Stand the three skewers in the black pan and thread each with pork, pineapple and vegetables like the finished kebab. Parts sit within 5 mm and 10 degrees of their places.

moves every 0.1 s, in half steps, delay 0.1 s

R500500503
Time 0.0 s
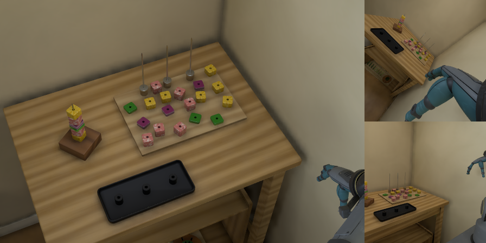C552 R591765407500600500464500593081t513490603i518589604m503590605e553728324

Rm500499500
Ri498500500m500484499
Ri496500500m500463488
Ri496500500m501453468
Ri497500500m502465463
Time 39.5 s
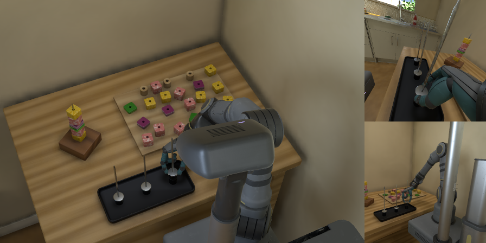C552 R499826460496587450400500509015t513520604i513557605m505538553e547734429

hold
hold
hold
R498502501
R500504500
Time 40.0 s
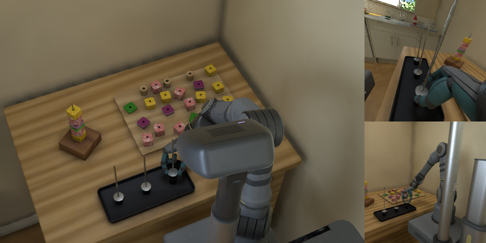C552 R499826460496587450400500509015t513520604i513557605m505538553e547734430

R500508500
R500510500
R500512500
R501512502
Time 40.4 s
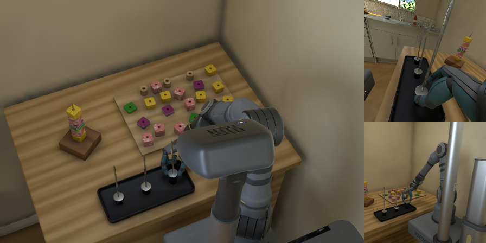C552 R499827460496587450400500509015t513520604i513557605m505538553e548735430

R501514502
R501514502
R500514500
R498514501
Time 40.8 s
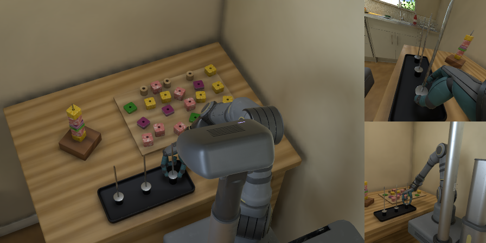C552 R499830460496587450400500509015t513520604i513557605m505538553e548735432

hold
hold
hold
hold
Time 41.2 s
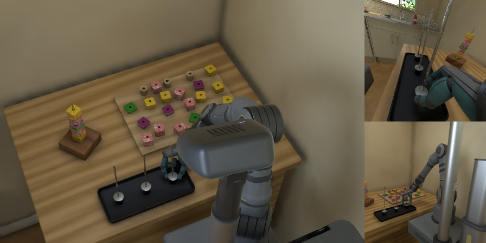C552 R499831460496587450400500509015t513520604i513557605m505538553e548736434

R501500502t500506499i501494499
R501502502t500501500i500500501
Rt500499500i500501500
R501500502t500498500i500501500
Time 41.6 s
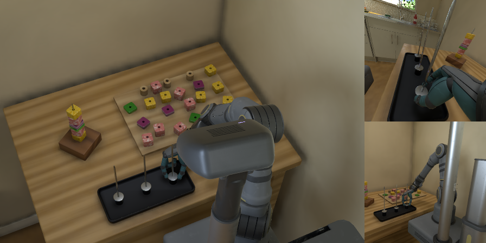C552 R499832460496587450400500509016t513520604i513558606m505538553e548736434

R500498503t500498500i500502499
R501496507t500497500i500503500
R505492527500506500500t500494500i500507500m500499503
R512486553500514500500t500495500m500499506
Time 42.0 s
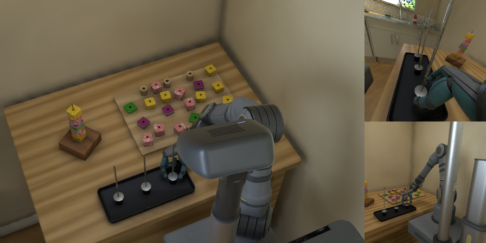C552 R499831461496587450400500509020t513517604i512561605m505538553e548736434

R529482586501534502500m500499506
R548480611503552500500m500500505
R571482626504568499500m500500504
R588486627504576499500
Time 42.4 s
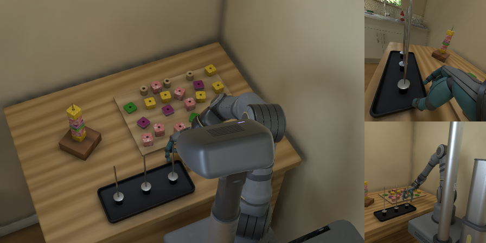C552 R503829474486587453404500528026t513512604i512566606m505536560e550737436

R597488625503580497500
R601490624503582497500
R601488624503582497500
R600490623505582496500
